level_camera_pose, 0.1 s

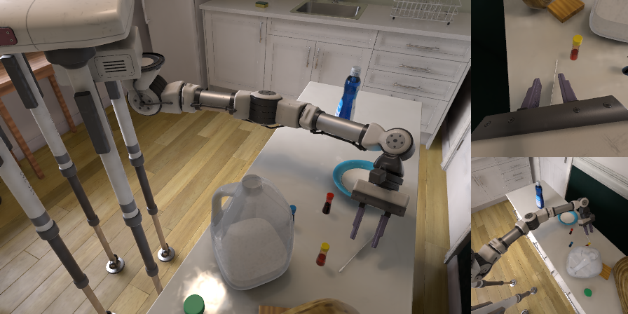R 281 568 402, -36 70 -62, -86 1 51, 34. Camera 623, -1 63 77, 100 1 0
R570642350464570438414501551034

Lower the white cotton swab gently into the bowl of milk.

R571644350464571439414501551034
